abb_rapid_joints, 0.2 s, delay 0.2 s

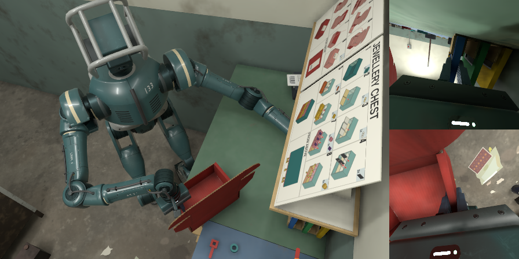R joints 75 18 -77 92 66 -94 63, 495 -24 39, 19 3 -98, 13 -99 0, 12. L joints 46 47 -34 48 135 -57 92, 652 378 62, 68 -70 -19, 72 70 0, 15. Torso joints 280. Base. Camera 882 -36 1041, -56 18 -81, 44 89 -11
T_ROB_R: MoveAbsJ [75.1,17.7,-76.8,91.8,66.1,-93.7,62.5], vmax, fine, tool0;
T_ROB_R: g_MoveTo 12.0;
T_ROB_L: MoveAbsJ [46.5,47.0,-34.0,48.3,135.0,-57.2,91.9], vmax, fine, tool0;
T_ROB_L: g_MoveTo 15.2;
Set_torso [280.5];
Set_base [0.0,0.0,0.0];

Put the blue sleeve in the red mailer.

T_ROB_R: MoveAbsJ [75.1,17.5,-76.9,91.4,66.3,-93.9,62.4], vmax, fine, tool0;
T_ROB_R: g_MoveTo 6.5;
T_ROB_L: g_MoveTo 12.1;
Set_base [-0.1,0.0,0.0];
